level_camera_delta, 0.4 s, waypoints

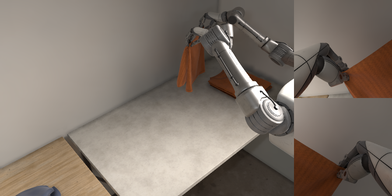R 284 786 1752, -51 82 27, -73 -57 38, 3, tips 16 37 135, 26 56 136, 6 58 138, -11 52 132. L 186 786 1564, -51 82 27, 73 57 -38, 2, tips 16 -35 135, 26 -52 135, 9 -55 137, -11 -52 132. Base. Camera 1195, -5 60 80, 100 8 0

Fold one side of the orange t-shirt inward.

R500499499500500500497t506544478i492474487m499484490r500499500 L500499499500500500498t506456478i492523488m495516491r500500500 B513507404
